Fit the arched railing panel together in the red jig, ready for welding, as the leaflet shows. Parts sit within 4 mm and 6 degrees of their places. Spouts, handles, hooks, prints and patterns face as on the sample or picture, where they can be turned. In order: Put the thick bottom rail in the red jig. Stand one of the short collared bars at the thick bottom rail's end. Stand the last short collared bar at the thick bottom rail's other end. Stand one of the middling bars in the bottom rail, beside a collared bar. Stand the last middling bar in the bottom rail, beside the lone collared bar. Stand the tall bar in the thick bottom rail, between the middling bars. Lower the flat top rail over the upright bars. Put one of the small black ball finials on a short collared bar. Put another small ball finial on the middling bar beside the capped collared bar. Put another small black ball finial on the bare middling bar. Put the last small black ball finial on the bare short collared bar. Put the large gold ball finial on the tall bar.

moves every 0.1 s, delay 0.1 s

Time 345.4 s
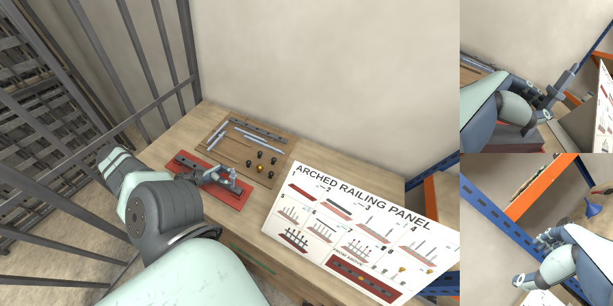C551 R625561226493499600599513507054t513506605i518572606m503573605r490573602e568590127 L502646336585498447448516416012t513477605i519451606m504453605r489456602e421599323 E554552

Rt500507500m500492500 L497499501i499490500m500489500r500488500
Rt501510499i500495499m500497499r500494500 L494499503t499503500i499493500r500492500
Rt500499500i500498500m500499500r500499500 L490498505t499500500r500492500
Rt500501500i500497500m500497500r500497500 L487497505t499498500
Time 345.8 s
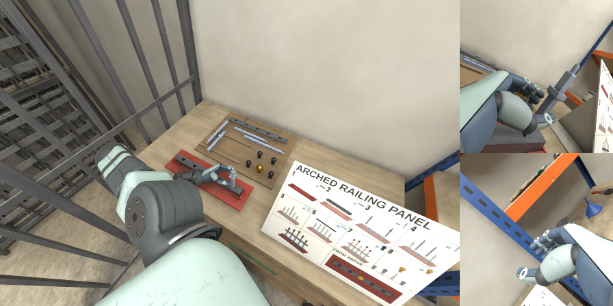C551 R625560226493499600599513507032t513517604i518562605m503562605r490562602e568589127 L501646336585499447448515416029t513483604i518441605m504441605r489445602e421598324 E554552

Rt500501500i500499500m500500501 L482496502501501499500m499499500
Rt501518496i500491498m500496499 L476494497503501499500t500499500
Rt500501500i500499500m500499500 L472491488504501500500e489489492
Rt500503500i500497500m500497500 L470488480506501500500e485485488
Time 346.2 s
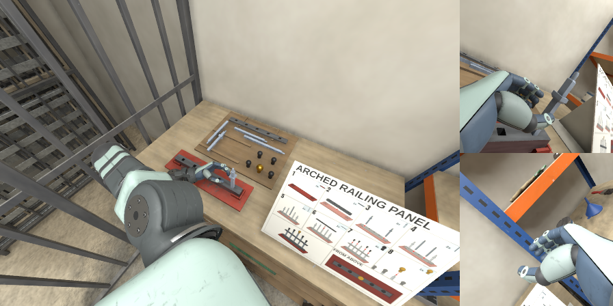C551 R625560226493499600599513507025t513521604i518558605m503561605r490560602e568589127 L493644337584500446447517417029t512481604i518440606m503440605r489440602e419596323 E554552

Rt499493502i500504501m500500501 L469486474506501500500e484482487
L469484470506501500500e483479484
L471484467506502501500e483476482
Ri500501500 L473485465505502502500e484475481
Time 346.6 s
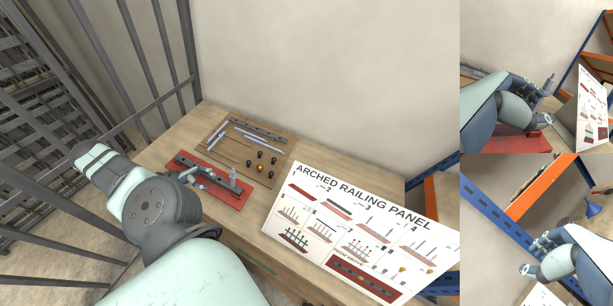C551 R625560226493499600599513507025t513521605i518558605m503559606r490559602e568589127 L480639327584505445446524419029t512481604i518440606m503440605r489440602e412587317 E554552

L475486464503502503500e485472479
L477487463501502503500e487471477
L480490460499501503500e488475477
L483495459498500502500e491484483
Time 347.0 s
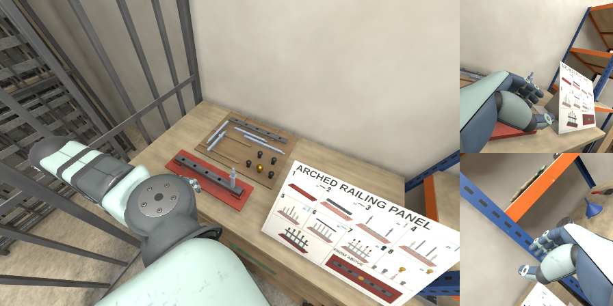C551 R625560226493499600599513507026t512520605i518559605m503559606r490559602e568589127 L469633311582512443442525422029t512481604i518440606m503440605r489440602e406575308 E554552

L486504460495499501500e493498484
L489512462493499499500e492510478
L493517468492498497500e491520473
L495520475492497496500e495526473
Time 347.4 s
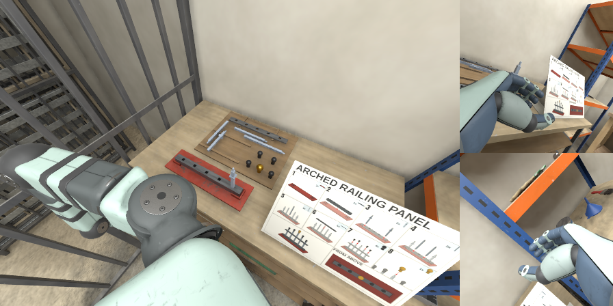C551 R625560226493499600599513507026t512520605i518559605m503559606r490559602e568589127 L462633293582509444443519420029t512481604i518440606m503440605r489440602e402573299 E554552

L497518484494498496500e497524476
L499513492497499497500
L500507497
L500502500499500500500
